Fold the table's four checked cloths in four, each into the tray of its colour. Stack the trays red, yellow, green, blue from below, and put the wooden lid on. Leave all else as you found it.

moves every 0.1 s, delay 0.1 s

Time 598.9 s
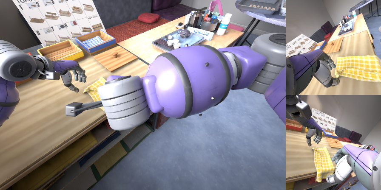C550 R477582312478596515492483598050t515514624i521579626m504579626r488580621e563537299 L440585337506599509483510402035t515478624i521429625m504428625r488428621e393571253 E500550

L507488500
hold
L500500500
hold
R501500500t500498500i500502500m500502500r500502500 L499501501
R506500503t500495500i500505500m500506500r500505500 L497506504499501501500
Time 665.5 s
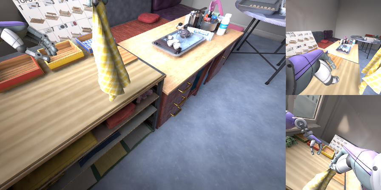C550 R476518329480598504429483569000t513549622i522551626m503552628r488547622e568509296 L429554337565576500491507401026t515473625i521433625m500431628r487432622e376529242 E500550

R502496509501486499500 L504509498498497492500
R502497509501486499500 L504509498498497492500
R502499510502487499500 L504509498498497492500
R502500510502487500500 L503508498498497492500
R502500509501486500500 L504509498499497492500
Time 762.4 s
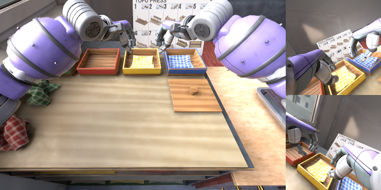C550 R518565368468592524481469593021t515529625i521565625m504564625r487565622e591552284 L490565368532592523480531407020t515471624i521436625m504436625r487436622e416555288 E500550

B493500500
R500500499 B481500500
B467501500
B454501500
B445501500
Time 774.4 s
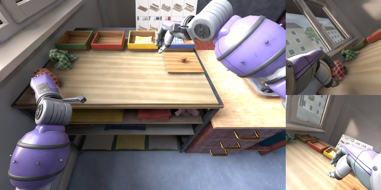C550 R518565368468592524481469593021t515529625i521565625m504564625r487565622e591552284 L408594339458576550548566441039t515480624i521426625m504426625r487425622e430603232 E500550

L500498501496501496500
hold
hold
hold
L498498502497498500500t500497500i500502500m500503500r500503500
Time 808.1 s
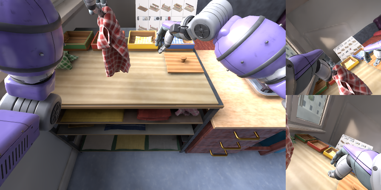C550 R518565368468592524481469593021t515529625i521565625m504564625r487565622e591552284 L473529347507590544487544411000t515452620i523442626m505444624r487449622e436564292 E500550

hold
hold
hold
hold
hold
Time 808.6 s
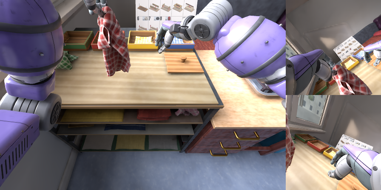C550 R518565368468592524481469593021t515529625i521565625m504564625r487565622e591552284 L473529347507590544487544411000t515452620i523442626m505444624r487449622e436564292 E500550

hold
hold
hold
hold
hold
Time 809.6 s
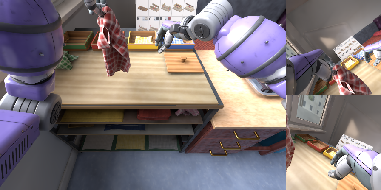C550 R518565368468592524481469593021t515529625i521565625m504564625r487565622e591552284 L473529347507590544487544411000t515452620i523442626m505444624r487449622e436564292 E500550

R501502493498504506500
R501504489498506510500
R500505487497508514500
R499506486496509515500
R497507486496509515500
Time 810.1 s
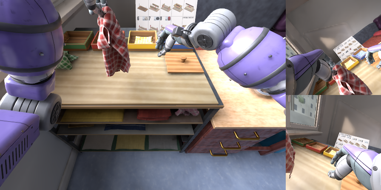C550 R518567363456586525495470595022t515528625i521566625m504565625r487566622e594556280 L473529347507590544487544411000t515452620i523442626m505444624r487449622e436564292 E500550

R496507487497509515500
R495507487497510515500
R494507487496510515500
R492507488496509515500
R491507489496509515500e496518490
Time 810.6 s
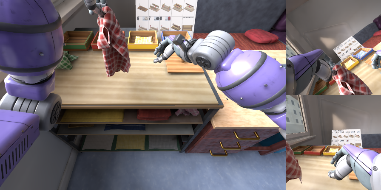C550 R515570356439574529519478596022t515528625i521566625m504565625r487566622e594566274 L473529347507590544487544411000t515452620i523442626m505444624r487449622e436564292 E500550

R491508489496509515500
R491508490497509515500
R490508491497509515500
R488508491499508515500
R486509491502506516500
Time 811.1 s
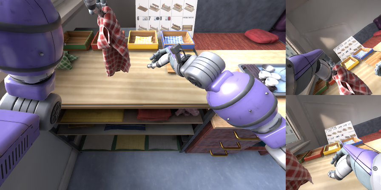C550 R509573352426557536538491592022t515528625i521566625m504565625r487566622e590576268 L473529347507590544487544411000t515452620i523442626m505444624r487449622e436563292 E500550

R483511491505505516500
R481511491506505516500
R479511492505505516500
R479510493505505517500e467529474
R479509494505506517500e464526473
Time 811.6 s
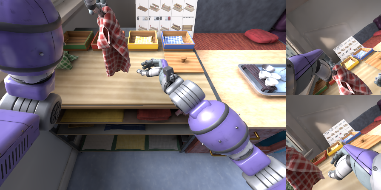C550 R500577348417531547548496588022t515528625i521566625m504565625r487566622e579592257 L473529347507590544487544411000t515452620i523442626m505444624r487449622e436563292 E500550

R482507496505505514500e464521475
R484506498503503509500e470514484
R486504500e480507494
R486503502e486503502
R487502504
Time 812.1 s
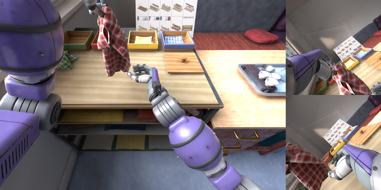C550 R492579347416514553553500585022t515528625i521566625m504565625r487566622e564601247 L473529347507590544487544411000t515452620i523442626m505444624r487449622e436564292 E500550

R488502506
R489501508 L500500500
R490502509
R491501510
R494501509
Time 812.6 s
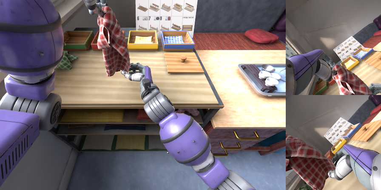C550 R485580350416514553553500585022t515528625i521566625m504565625r487566622e557601250 L473529347507590544487544411000t515452620i523442626m505444624r487449622e436563292 E500550

R496500507
R498500504
hold
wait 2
Rt500506500i500496500m500495500r500494500
hold
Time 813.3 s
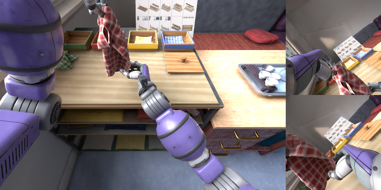C550 R483580353416514553553500585022t515528625i521566625m504565625r487566622e555601253 L473529347507590544487544411000t515452620i523442626m505444624r487449622e436563292 E500550

Rt500506500i500496500m500495500r500494499
Rt500505500i500495500m500495500r500493499
Rt500505500m500495500
Rt500505500i500495500m500495500r500495500
Rt500505500i500495500m500495500r501495500
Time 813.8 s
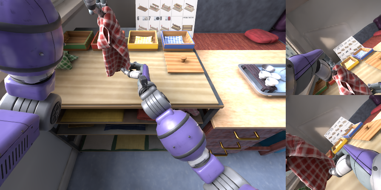C550 R484580353416514553553500585006t515537625i521559625m504557625r487555621e555601253 L473529347507590544487544411000t515452620i523442626m505444624r487449622e436563292 E500550

Rt500505500i500495500m500495500
Rt500505500i500495500m500495500r500496500
Rt500506500i500495500m500495500r500495500
Rt500506499i500494499m500494500
Rt500507499i500492498
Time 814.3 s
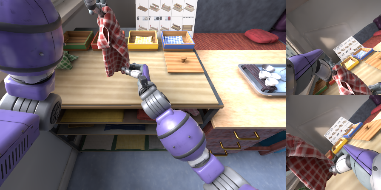C550 R484580353416514553553500585000t515541626i521554627m504551626r487549622e555601253 L473529347507590544487544411000t515452620i523442626m505444624r487449622e436563292 E500550

Rt502522492i499486495m501492496
Rt504538483i497478490m501488493
Rt507549471i496472485m502485490
hold
Rt506548472
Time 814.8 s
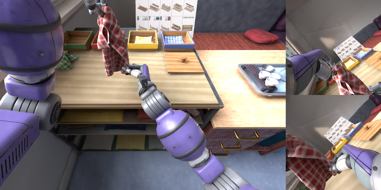C550 R484580353416514553553500585000t515543626i522551626m505549626r488547621e555601253 L473529347507590544487544411000t515452620i523442626m505444624r487449622e436563292 E500550

Rm502486492
hold
hold
hold
hold
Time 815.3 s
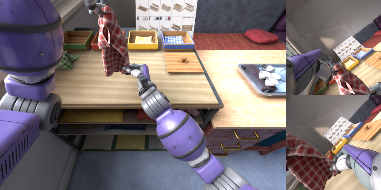C550 R484580353416514553553500585000t515544625i522552626m503547625r488547621e555601253 L473529347507590544487544411000t515452620i523442626m505444624r487449622e436563292 E500550

hold
hold
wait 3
Rt507545474i496473486
Rt505533483i498482492m502494495r499504501
Rt502507495i499498497m501507499r500508500
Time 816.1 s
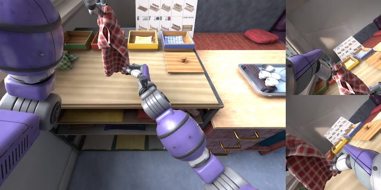C550 R484580353416514553553500585000t515544625i522552626m503547625r488547621e555601253 L473529347507590544487544411000t515452620i523442626m505444624r487449622e436563292 E500550

Rt501488499i500509500m500515500r499519502
Rt501483499i501512499m500515500r500515501
Rt500480500i500511499m500515501r500509499
Rt500490500i500507499m500507500
Rt500498501i500501500m500501501r500501499
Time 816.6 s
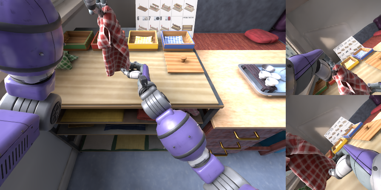C550 R484580353416514553553500585018t515531624i521564625m504564625r487564623e555601253 L473529347507590544487544411000t515452620i523442626m505444624r487449622e436563292 E500550

Rm500498500r500501500
hold
hold
hold
hold
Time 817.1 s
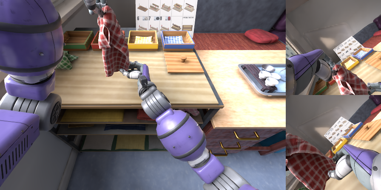C550 R484580353416514553553500585021t515529625i521565625m504564625r487565621e555601253 L473529347507590544487544411000t515452620i523442626m505444624r487449622e436563292 E500550

hold
hold
hold
hold
hold
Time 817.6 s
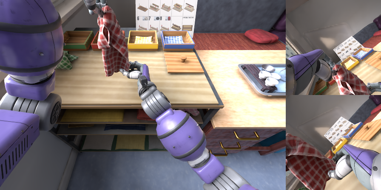C550 R484580353416514553553500585021t515529625i521565625m504564625r487565621e555601253 L473529347507590544487544411000t515452620i523442626m505444624r487449622e436563292 E500550

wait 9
Rt500502500i500499500
Rt500506500i500495500m500495500r500495500
hold
Rt499506500i500495500r500495500
Rt499506500i500495500m500495500r500495500
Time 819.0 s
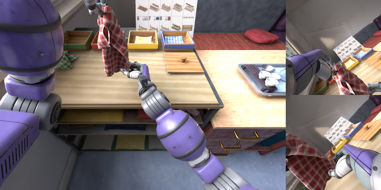C550 R484580353416514553553500585013t516533625i521561626m504561625r487562622e555601253 L473529347507590544487544411000t515452620i523442626m505444624r487449622e436563292 E500550

Rt500506500i500495500m500495500r500495500
Rt500506500i500494500m500495500r500495500
Rt500505500i500494500m500495500r500495500
Ri500495500m500495500r500495500
Rt501512496i499493498m500497499r500494500
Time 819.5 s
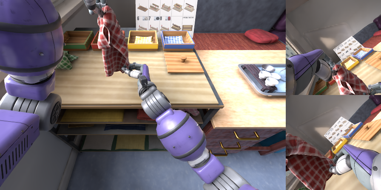C550 R484580353416514553553500585000t515541625i521554626m504554625r487554622e555601253 L473529347507590544487544411000t515452620i523442626m505444624r487449622e436563292 E500550

Rt503529487i498484492m500493496r500494500
Rt506543476i498475487m501489494
Rt507544474i499474486m501488493
Rt507542475
hold
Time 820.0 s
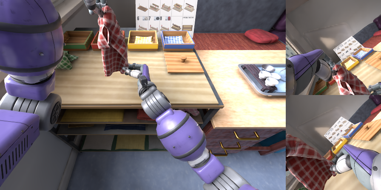C550 R484580353416514553553500585000t514544624i519554626m504552625r487547622e555601253 L473529347507590544487544411000t515452620i523442626m505444624r487449622e436563292 E500550

hold
Rm503491495
hold
R502497500500499499500
R506492499499498496500m499489494 L499500500
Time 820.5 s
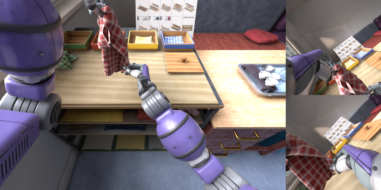C550 R484580353416514553553500585000t516547624i521554626m505551625r487547622e555601253 L473529347507590544487544411000t515452620i523442626m505444624r487449622e436563292 E500550

R512484499498495493500 L498501500499499498500
R516477499497493491500t505538476 L497502499499499497500
R519473498496492489500t506538476i497471485e544470531 L497502499498499497500m500511495
R519472497496491488500 L497502499498499498500
R518473498496491488500 L497502499499499497500
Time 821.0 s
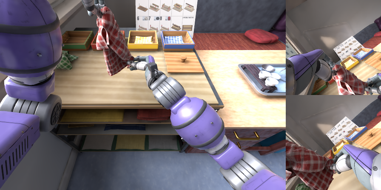C550 R490572352415527545546498589000t515548623i521555627m502549624r487547622e569593262 L472530347509590542489543410000t515452620i523442626m505444624r487449622e436564292 E500550

R516475498496491488500 L497503499499499497500t506471482i497526487
R514476498496491488500 L497503499498499497500
R513475498496491488500i496471485 L498503499498499497500
R510477497497490488500 L498503500499499497500i498527487
R509478497499489489500 L498503499499499497500
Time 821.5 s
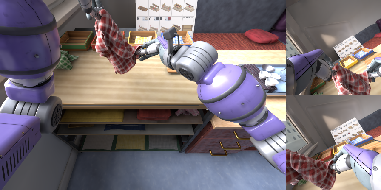C550 R498560350417547529531496595000t516550623i522556627m502549624r487547622e585575274 L470531346513591540493541409000t514452620i521442626m504445624r487449622e436566291 E500550

R508480497501489489500 L498504499498499496500
R508480497502489490500t505536477e513471509 L498505499498500496500i498527487
R507480497502489490500 L498505499498500496500
R507481497502489490500 L498505498498499496500
R507481497502488490500 L499506498498499496500
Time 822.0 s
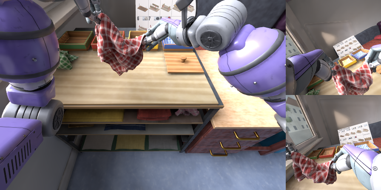C550 R502550348423563514511491599000t516551623i523557627m502548624r487547622e592560280 L470534346519591537497539408000t514452620i522442626m504445624r487449622e436568290 E500550

R506482497502488490500 L499506498498500496500r500501500
R505483497502489490500 L499506498499500496500
R504483497502489490500 L498506498499499496500e496505495
R503484497502489490500 L499506498498499496500e492504496
R502485497502488490500 L499506498498500496500m501511494e491503496
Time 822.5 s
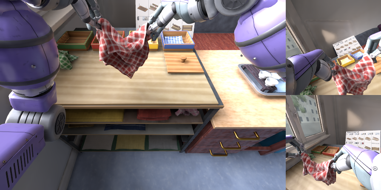C550 R506541346434576502488487598000t516552622i523557627m503547623r487547622e593549284 L469537345525590535500536407000t514452620i522442626m504445625r487450622e436571287 E500550

R501486497502488490500 L499506499498500496500e495504496
R501486497502489490500 L499505499498500495500e498505496
R500489498502491492500 L499504499
R500494499t505532479
hold
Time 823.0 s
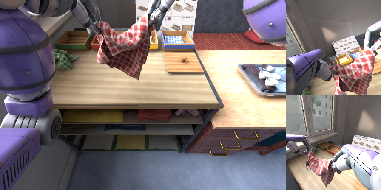C550 R507535344448585493468488594000t515554622i523558627m503546622r487547622e590540288 L469539344531589532503533406000t514452620i522442626m504445625r487450622e434573286 E500550

hold
hold
R500495499502495498500 L500502499499500497500e498501498
R499490498504490497500 L501504498498499495500e495503496
R499486498506487496500 L500505498498499495500e494503495
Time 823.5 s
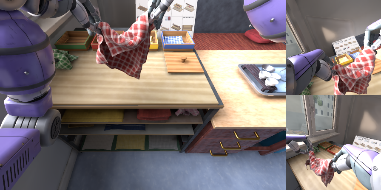C550 R507533344451587492463487592000t515554622i523558627m503546622r487547622e589539288 L469539344533589531504532405000t514452620i522442626m504445625r487450622e433573285 E500550

R499487497506486495500 L500505498498500495500e493503495
R498487497505486495500 L500505499498500495500e493503495
R498488497505486495500 L500505499498500495500e493504495
R498487497505487496500 L500505499498499495500e493503495
R498489497505487496500 L501505498499499495500e493503494
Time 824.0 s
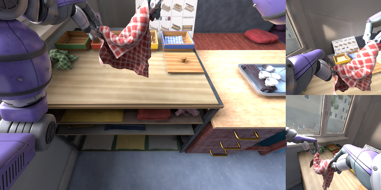C550 R507527342460591490441483579000t515554621i523558627m503546622r487547622e586534291 L469542343540587528507528404000t514452620i522442626m504445625r487450622e430575283 E500550

R498489497506486495500 L501505498499500495500
R498490498506486495500 L501505498498500495500
R498490498505487495500 L501504499498500495500
R499491498505487495500 L501504499498500495500
R499493498505486496500 L500503499498500496500
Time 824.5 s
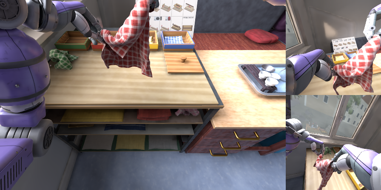C550 R506522341469595491424482563000t515555621i523558627m503546622r487547622e581529294 L470544342547584526510525404000t514452620i522442626m504445625r487450622e429578280 E500550

R498494498505486496500 L500503499498500496500
R498494498505486497500 L500503499498500495500
R498495498504485499500 L501503499499499495500
R499496499502485500500 L501503499499499496500
R499495499502485500500 L501503499498500496500
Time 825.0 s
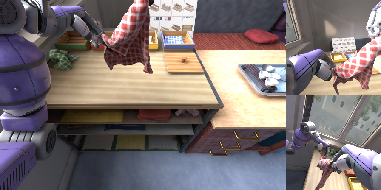C550 R506518340478597492409482538000t515555621i523558627m503546622r487547622e576525296 L471546341554580524512520403000t514452620i522442626m504445625r487450622e430580278 E500550

R499495499503485499500 L500503499498500496500
R499496499503485499500 L500503499498500496500
R499497499502485500500 L501503499499500496500
R498497499502485500500 L501503499499500495500
R498498499503485499500 L501502499498500495500
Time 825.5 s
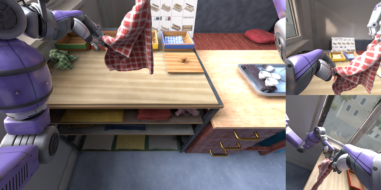C550 R505516339481598491402482511000t515555621i523557627m503546622r487547622e569522298 L471547341560577521514516402000t514452620i522443626m504445625r487450622e431582277 E500550

R498498499503486499500 L500501500498500496500
R499499499502488500500 L500501500499500497500
R500500500501491500500 L501501500499500497500
R500500500501495499500
hold
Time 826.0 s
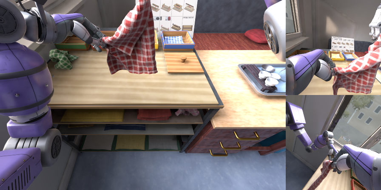C550 R505516339483598490402482488000t515556621i523557627m503546622r487547622e562518299 L472548340565573520515513402000t514451620i522443626m504445625r487450622e433584276 E500550

R500500499500500500500
hold
R500500500
hold
hold
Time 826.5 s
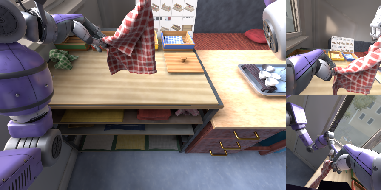C550 R505516339484598490402482487000t515556621i523557627m503546622r487547622e562517299 L472548340566573519515512402000t514451620i522443626m504445625r487450622e433584276 E500550

hold
hold
hold
hold
hold
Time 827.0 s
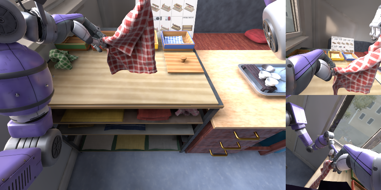C550 R505516339484598490402482487000t515556621i523557627m503546622r487547622e562517299 L472548340566573519515512402000t514451620i522443626m504445625r487450622e433584276 E500550

L503503499500500499500
L507506499500500497500
L512509499500500496500
L515511500500500495500e504510490
L517513500499500494500e499510487
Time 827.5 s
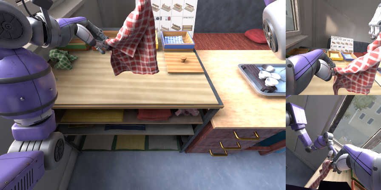C550 R505516339484598490402483487000t515556621i523557627m503546622r487547622e562517299 L474550340568571519515512402000t514451620i522443626m504445625r487450622e435586274 E500550

L516513500499500493500e501510487
L513511499500499495500
L511509499500499496500
hold
hold
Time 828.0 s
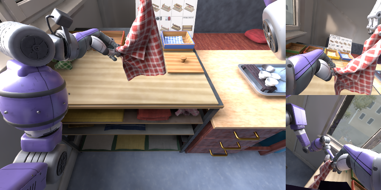C550 R505516339484598490402483487000t515556621i523557627m503546622r487547622e562517299 L482555340574565519517510402000t514451620i522443626m504445625r487450622e436591268 E500550

hold
L500500500m501511494
Lt505482490i498519491m501506496r500496500
Lt502503500i499504497m501497499r500489500
Lt501518504i499493499m500491500r501490499
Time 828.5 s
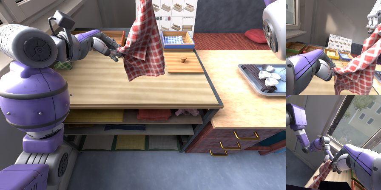C550 R505516339484598490402482487000t515556621i523557627m503546622r487547622e562517299 L483556340575564519517509402000t514451620i522443626m504445625r487450622e437592268 E500550

Lt501522505i498492500m500490501r500488500
Lt501523504i498491500m500492501r500492500
Lt500509502i499496501m500497501
Lt500501500
hold
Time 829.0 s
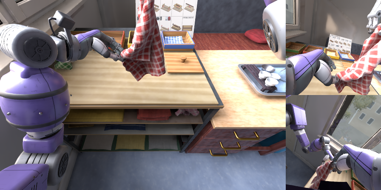C550 R505516339484598490402482487000t515556621i523557627m503546622r487547622e562517299 L483556340575564519517509402025t515474625i520434625m504434625r487435621e437592268 E500550

Li501501500
hold
hold
hold
L495500499499500499500
